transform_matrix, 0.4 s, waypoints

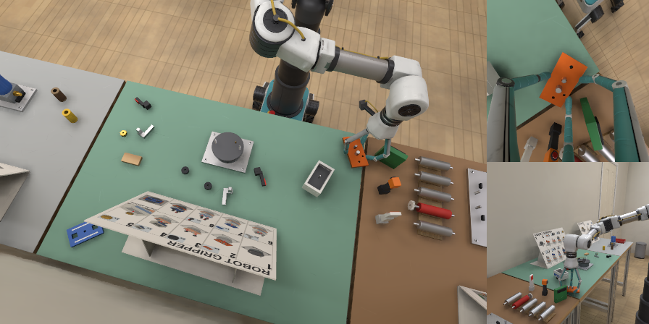R 416 289 24, 0 0 -100, -42 91 0, 60, tips 0 -46 199, 26 17 198, -27 18 199. Base. Camera 924 12 875, -38 -9 -92, -29 96 2
matrix: -0.908 -0.419 0.001 0.416 -0.419 0.908 -0.002 0.289 0.000 -0.002 -1.000 0.024; gripper: 0.060; thumb: 0.000 -0.046 0.199; index: 0.026 0.017 0.198; middle: -0.027 0.018 0.199
base: 0.000 0.000 0.000

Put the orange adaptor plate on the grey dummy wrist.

matrix: -0.801 -0.599 0.002 0.438 -0.599 0.801 0.001 0.212 -0.002 -0.001 -1.000 0.085; gripper: 0.045; thumb: 0.000 -0.031 0.198; index: 0.024 0.007 0.197; middle: -0.025 0.007 0.198
